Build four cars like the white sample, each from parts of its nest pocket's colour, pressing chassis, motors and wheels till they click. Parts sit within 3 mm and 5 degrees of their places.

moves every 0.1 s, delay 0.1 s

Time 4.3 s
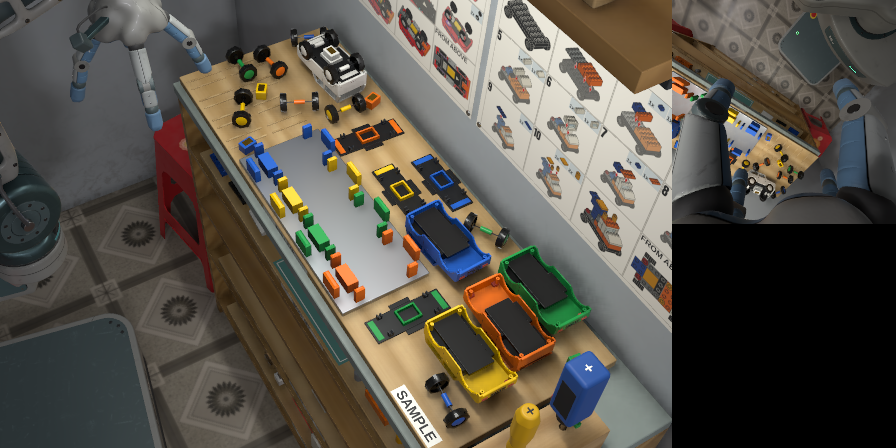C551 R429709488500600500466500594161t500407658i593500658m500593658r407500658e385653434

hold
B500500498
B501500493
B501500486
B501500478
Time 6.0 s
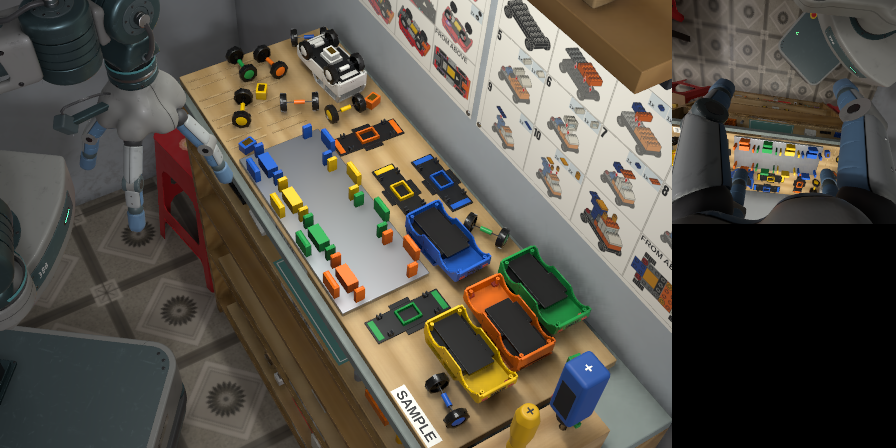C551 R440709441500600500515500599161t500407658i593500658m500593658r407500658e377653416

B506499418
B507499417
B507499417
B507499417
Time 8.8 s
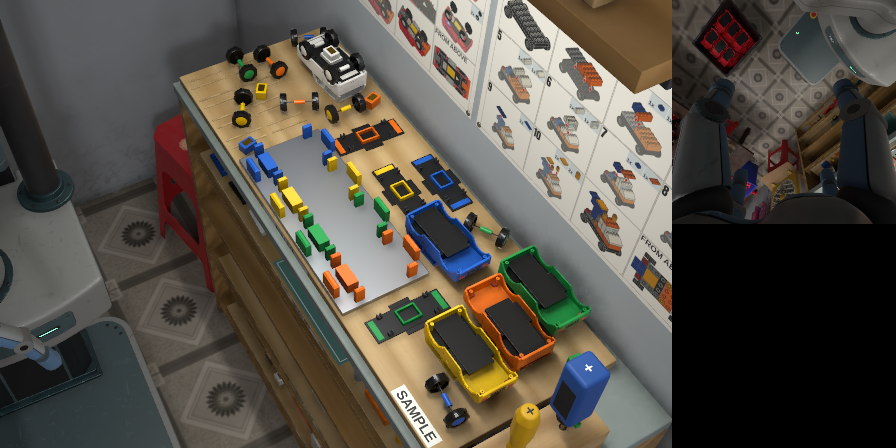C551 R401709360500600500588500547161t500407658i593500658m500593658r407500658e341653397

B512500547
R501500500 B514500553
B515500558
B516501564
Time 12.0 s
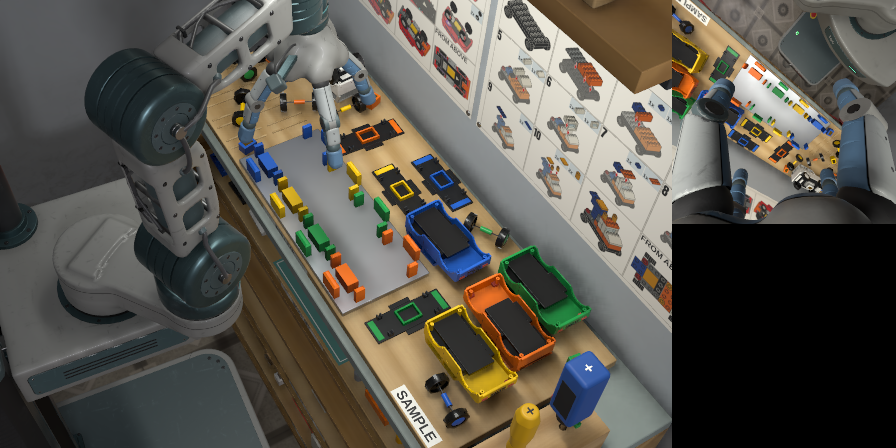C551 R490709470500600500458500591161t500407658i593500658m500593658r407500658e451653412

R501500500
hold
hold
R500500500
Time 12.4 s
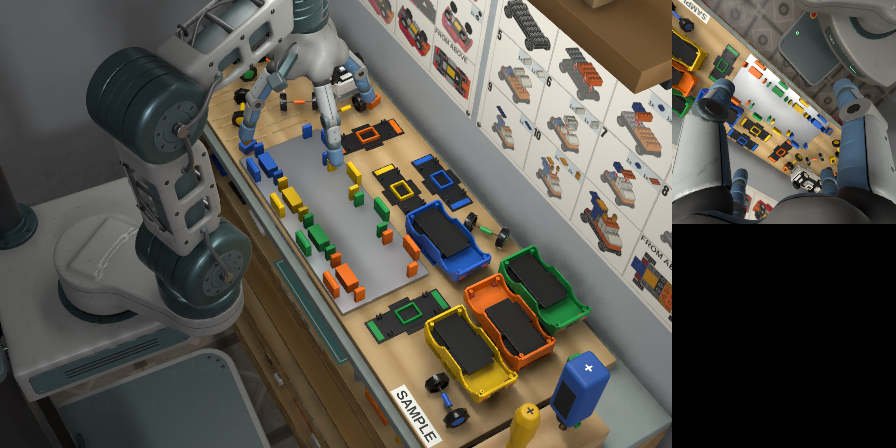C551 R490709470500600500458500591161t500407658i593500658m500593658r407500658e451653413

hold
hold
hold
B500500500
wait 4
R503498500e501500495
R504496500500501500500t500506500i494500500m500494500r506500500e500499492
R507498498500504500500t500512500i488500500m500488500r512500500e501500497
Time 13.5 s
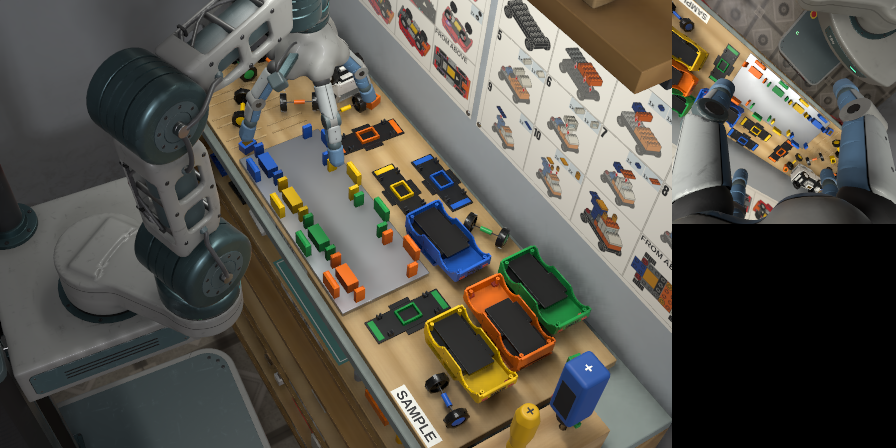C551 R491709470500600500458500591161t500407658i593500658m500593658r407500658e452653412

R514503498500506500500t500511500i489500500m500489500
R526515498500509500500t500511499i489500499m500489499r511500499
R533525497500513500500t500511500i489500500m500489500r511500500
R539532496500515499500t500511500i489500500m500489500r511500500
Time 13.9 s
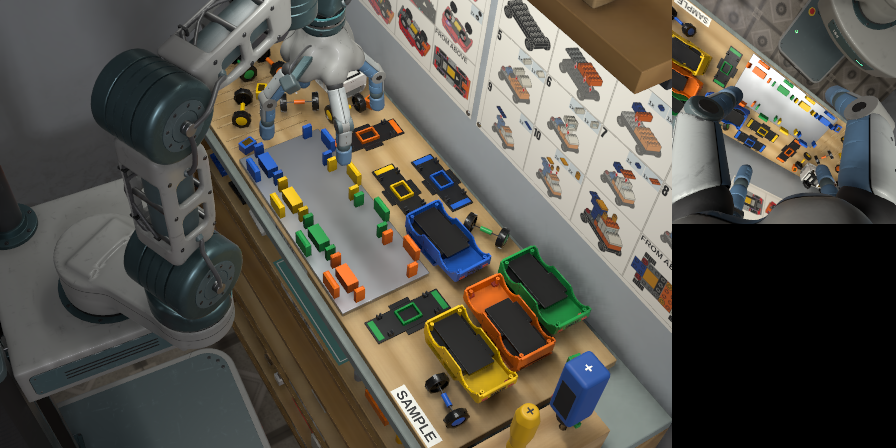C551 R497712469499600500466500594142t500420658i581500658m500581658r419500658e453653413

R543535496500516499500t500511500i488500500m500488500r512500500
R545537496500517499500t500504500i495500500m500495500r505500500
R546538496500517499500t500517499i474500499m500474499r526500499
R545538496500517499500t500503500i496500500m500496500r504500500
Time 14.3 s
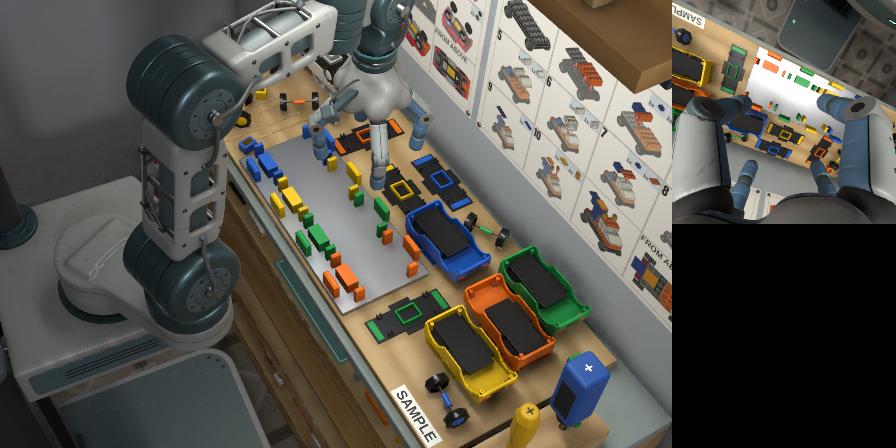C551 R515726468499600500488500599116t500433658i568500658m500568658r432500658e462655420

R544537496501517499500t500518498i473500496m500473496r527500496
R540537496501515499500t500494500i508500499m500508499r492500499
R534537497500513499500i509500500m500509500r491500500
R525535498500510499500i515500501m500515501r485500501
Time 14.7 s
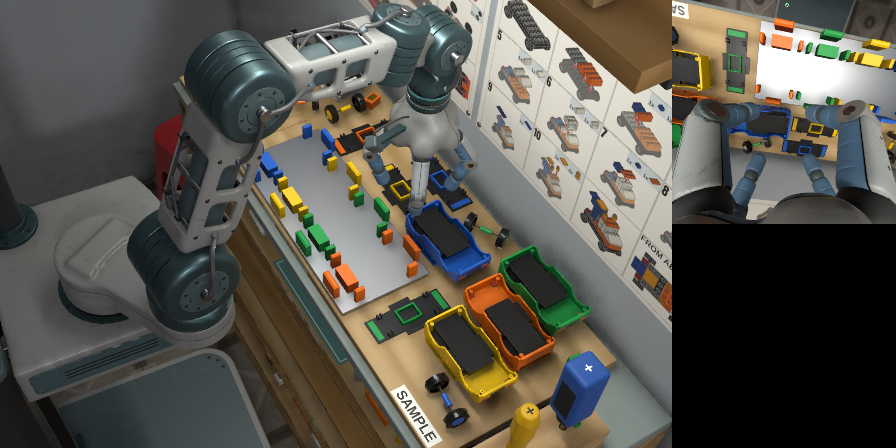C551 R533742466499600500512500599085t500446657i550500657m500550657r450500657e475659427

R516532499500507498500e516513505
R508525499
R503518499500501499500
R501510501
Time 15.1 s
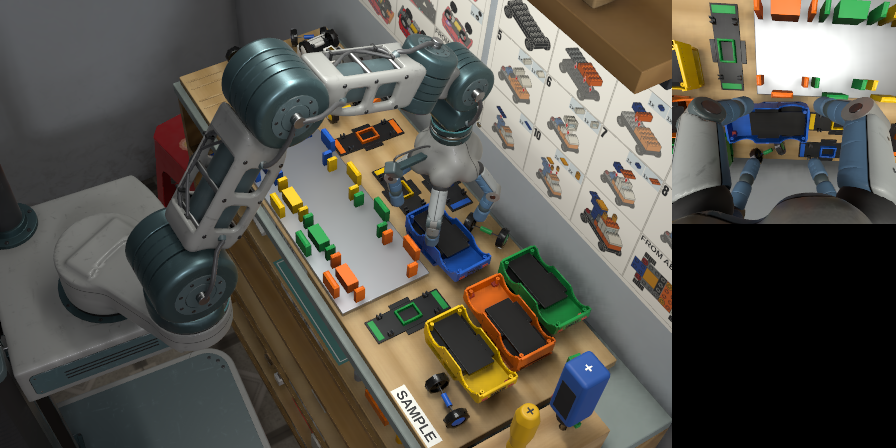C551 R541755465500600500523500597110t500436657i564500658m500564658r436500658e483665430

R500505501
hold
hold
hold
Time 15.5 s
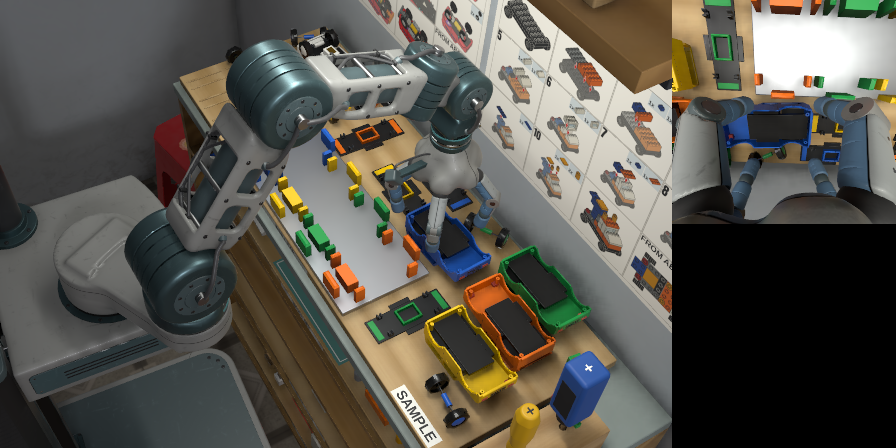C551 R541758466500600500523500597110t500436657i564500658m500564658r436500658e484665431

R500504500
R500509501
R500514501
R499515501500499500500
R499512500
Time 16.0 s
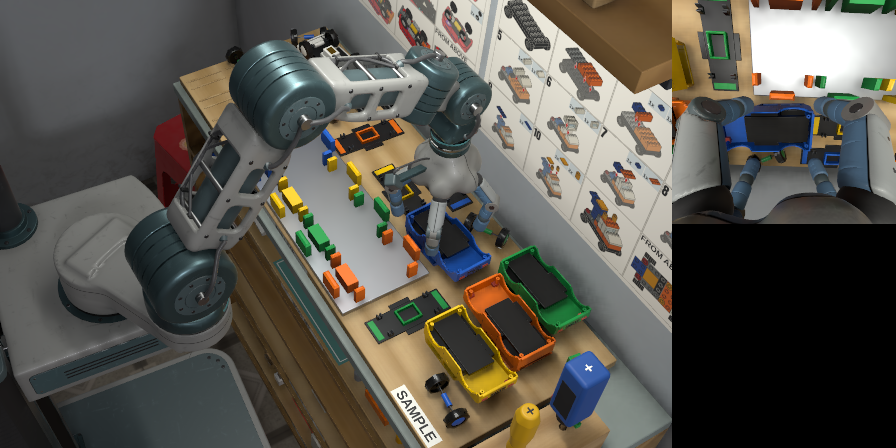C551 R541761466500600500523500597110t500436657i564500658m500564658r436500658e485666431

R500508500
hold
hold
Rt500506500i494500500m500494500r506500500
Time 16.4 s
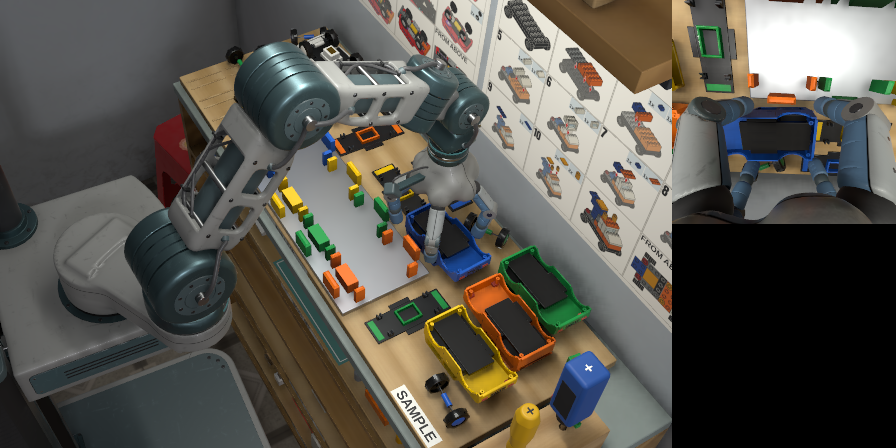C551 R541765466500600500522500598110t500436657i564500658m500564658r436500658e486667432

Rt500512500i488500500m500488500r512500500
hold
Rt500508500i487500499m500487499r513500499
Rt500521496i467500492m500467492r534500492
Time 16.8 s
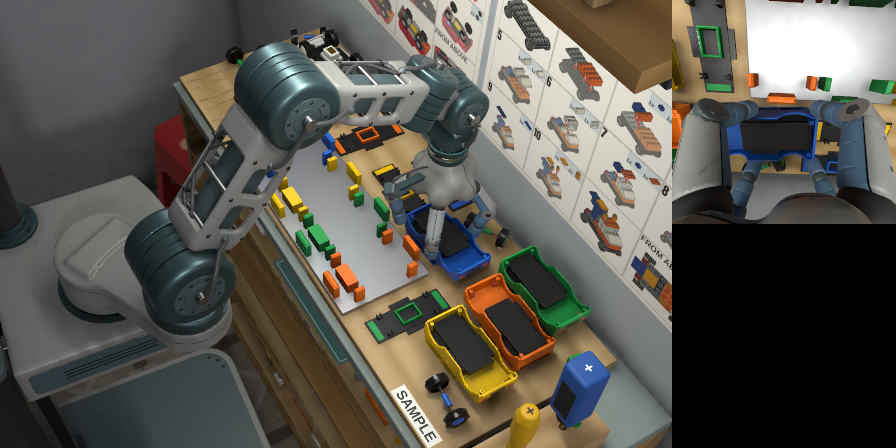C551 R541765466500600500522500598095t500443658i557500658m500557658r443500658e486667432

Rt500534490i448500481m500448481r552500481
Rt500536488i446500478m500446478r554500478
R500500500t500534489i448500479m500447479r553500479
Rt500532491i451500481m500450481r550500481
Rt500530492i453500483m500452483r548500483
Rt500529493i455500484m500453484r547500484
Rt500528493i455500485m500454485r546500485
Ri456500485m500455485r545500485
hold
R500497500
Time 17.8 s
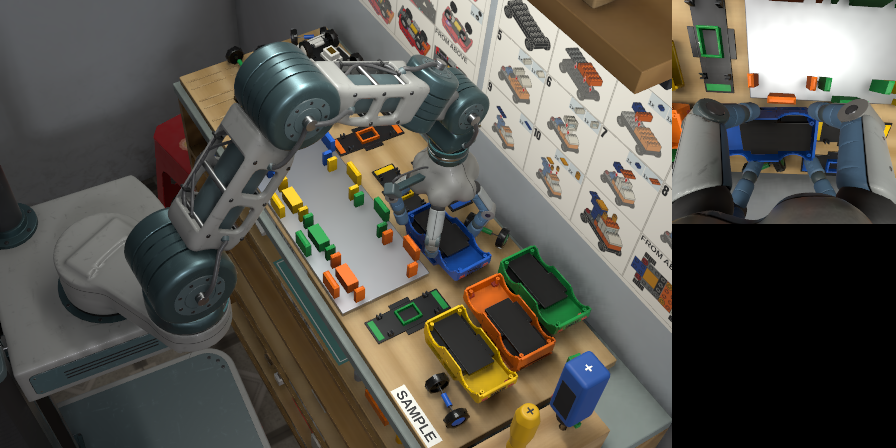C551 R541765466500600500522500598091t500446656i555500657m500556657r444500657e486667432

R500492500
R499481501500501500500
R496472503500503500500
R489470509500509500500
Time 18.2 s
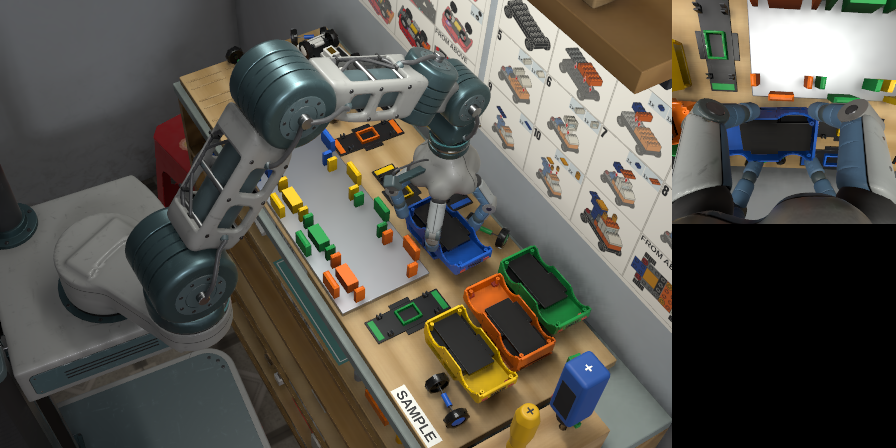C551 R540760466500600500523500597091t500446656i555500657m500556657r444500657e485666431

R482474516500516500500
R473483525500524500500
R465492531500530501500
R460498535500534501500
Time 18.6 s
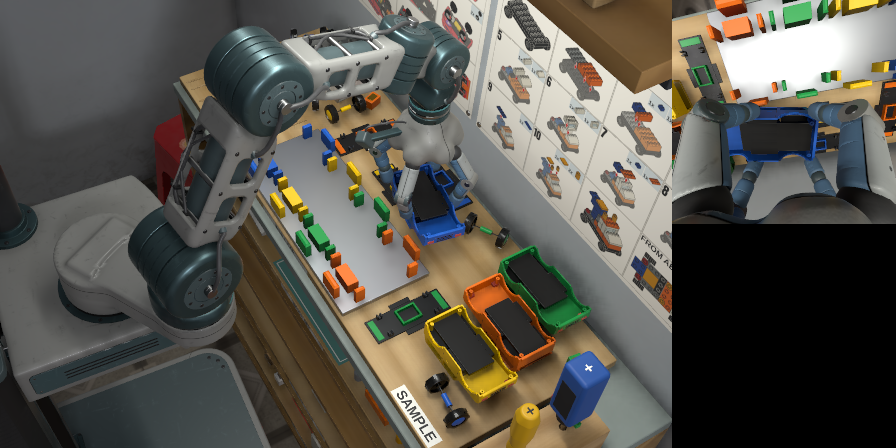C551 R531750474501600500549500587091t500446656i555500657m500556657r444500657e478661432

R458500536500536500500
R457500537500537500500
R457499538500537501500
R457500538500537501500
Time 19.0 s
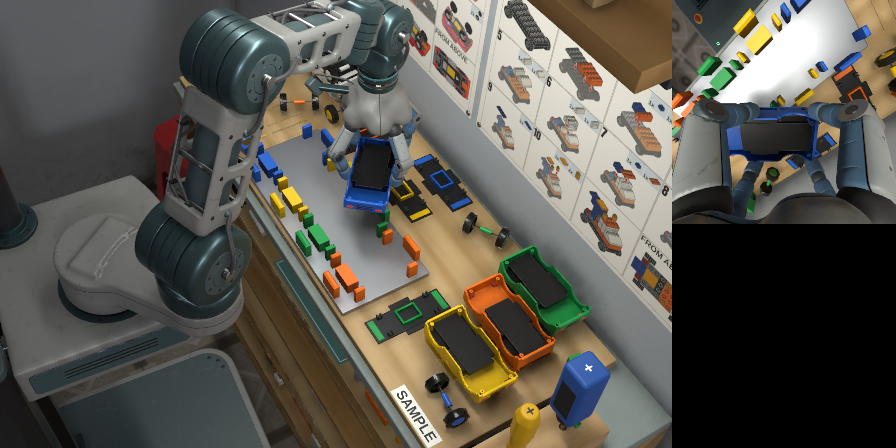C551 R513750490501600500586500550091t500446656i555500657m500556657r444500657e472658437

R457500537501537500500e490501514
R459500535501536500500t500527494i457501486
R462499533501533501500
R469500528500527501500
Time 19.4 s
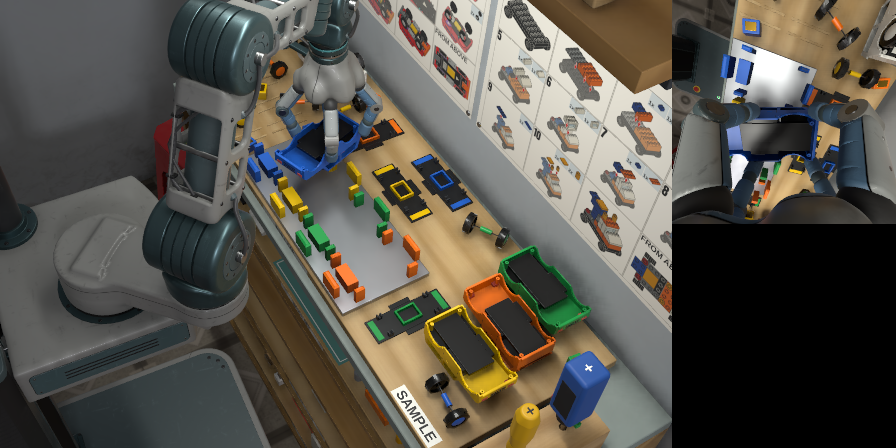C551 R495750505501600500600499500091t500446656i555500657m500555657r444500657e467658443

R477501520500520501500
R486503511500512500500
R494505506501506500500
R498507502
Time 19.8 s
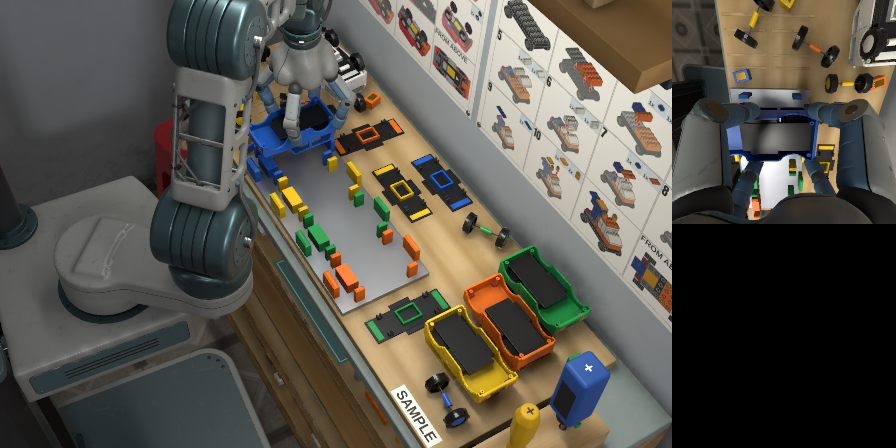C551 R487751513500600500597500474091t500446656i555500657m500555657r445500657e466658449

R500506500
Rt500528493i456501485m499455485r545501485
hold
hold
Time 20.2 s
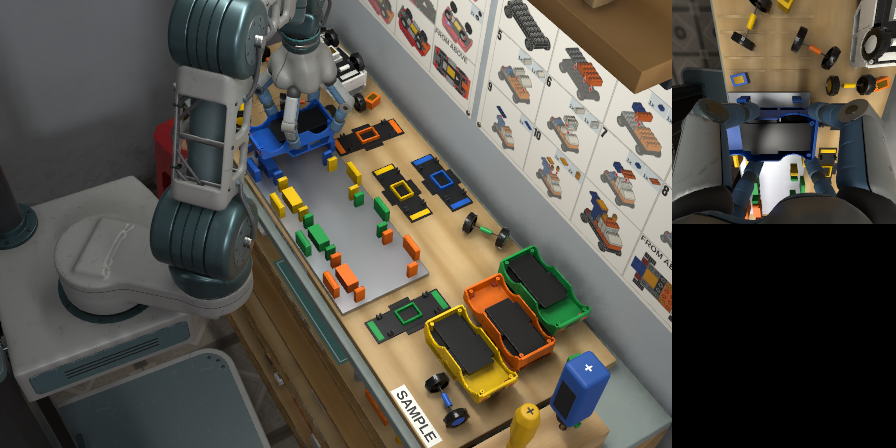C551 R486753513500600500596500473091t500446656i555500657m500556657r444500657e466659450

R500504500499500500500
R500509500
R500513500
R500514500
R500514500
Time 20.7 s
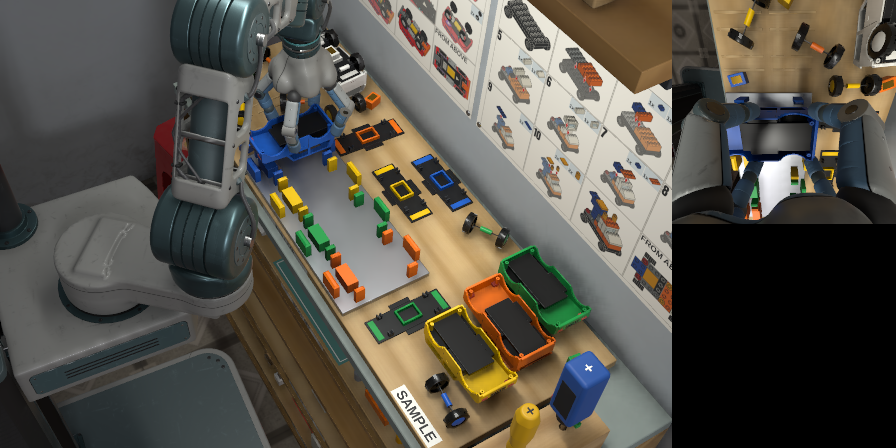C551 R487756513500600499596500473091t500446656i555500657m500556657r444500657e466660452

R500514500
R500512499i456501486m499455485r545501485
R500508500i456501486m499455485r545501485
R500504500i456501486m499455485r545501485
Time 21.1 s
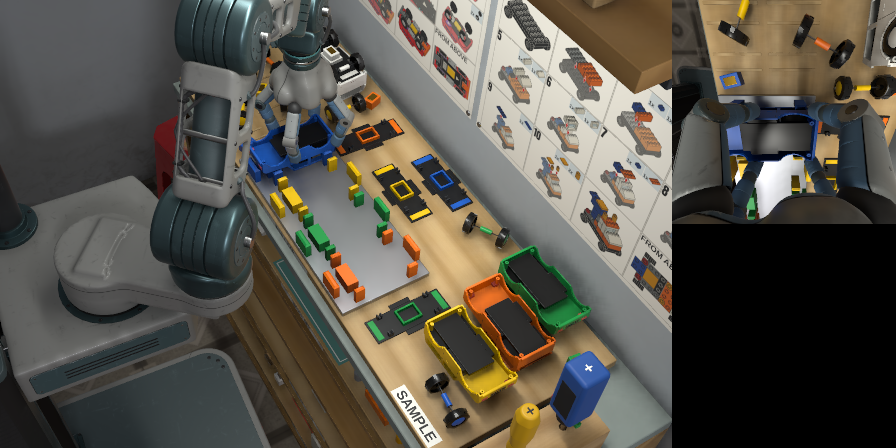C551 R487762513500600499596500473091t500446656i555500657m500556657r444500657e467661454

R500502500i456501486m499455485r545501485
Ri456501486m499455485r545501485
Ri456501486m499455485r545501485
Ri456501486m499455485r545501485
Ri457501486m498455485r545501485
Rt500521496i466501491m499465491r535501491
Rt500507499i488500498m500488498r512500498
Rt500499500i501500500m500501500r499500500
Rt500497500i503500500m500503500r497500500
Rt500496500i504500500m500504500r496500500
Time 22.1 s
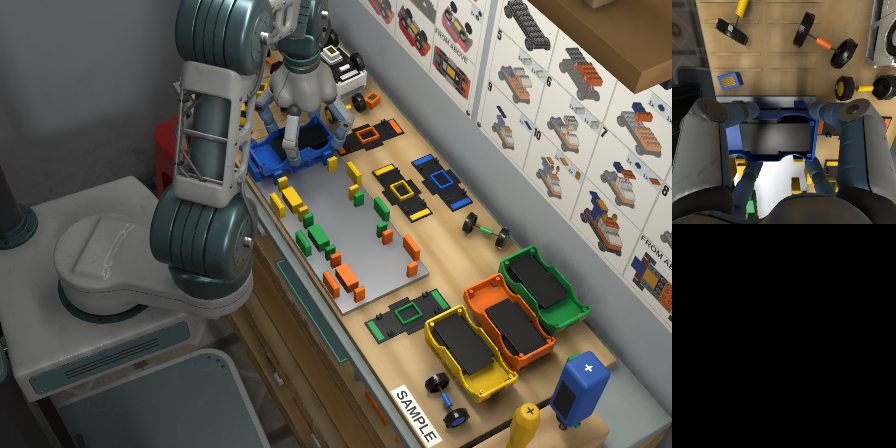C551 R487763513500600500596500473095t500444656i557500657m500558657r442500657e467661454

Rt500492500i507500500m500507500r493500500
Rt500492501i507500500m500507500r493500500
Rt500496501i505500500m500504500r496500500
Rt500500501i501500500m500501500r499500500
